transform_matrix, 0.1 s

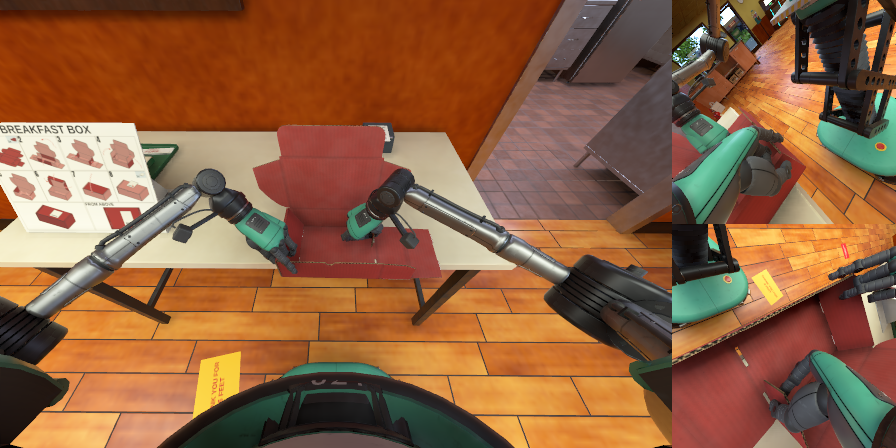R 471 -94 834, 39 -34 -86, -18 88 -43, 25, tips 19 31 124, 18 44 123, 2 99 124, -10 43 56, -22 42 51. L 378 153 863, 0 -3 -100, 40 91 -2, 7, tips 20 -53 118, 23 -108 123, 6 -43 71, -13 -75 123, -21 -39 59. Base. Head 0 48. Camera 105 1 1348, 62 0 -79, 0 -100 0
right matrix: -0.905 -0.181 0.386 0.471 -0.322 0.884 -0.340 -0.094 -0.279 -0.432 -0.858 0.834; gripper: 0.025; thumb: 0.019 0.031 0.124; index: 0.018 0.044 0.123; middle: 0.002 0.099 0.124; ring: -0.010 0.043 0.056; little: -0.022 0.042 0.051
left matrix: -0.915 0.403 -0.002 0.378 0.403 0.915 -0.025 0.153 -0.008 -0.024 -1.000 0.863; gripper: 0.007; thumb: 0.020 -0.053 0.118; index: 0.023 -0.108 0.123; middle: 0.006 -0.043 0.071; ring: -0.013 -0.075 0.123; little: -0.021 -0.039 0.059
base: 0.000 0.000 0.000
head: 0.001 0.836

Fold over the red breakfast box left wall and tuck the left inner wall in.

right matrix: -0.911 -0.182 0.370 0.470 -0.325 0.869 -0.372 -0.097 -0.254 -0.459 -0.851 0.824; gripper: 0.010; thumb: 0.019 0.060 0.112; index: 0.021 0.025 0.113; middle: 0.002 0.107 0.125; little: -0.021 0.042 0.051
left matrix: -0.918 0.397 -0.007 0.380 0.397 0.918 -0.015 0.152 0.001 -0.017 -1.000 0.856; gripper: 0.003; thumb: 0.016 -0.055 0.117; index: 0.021 -0.106 0.124; middle: 0.006 -0.044 0.075; ring: -0.013 -0.071 0.123
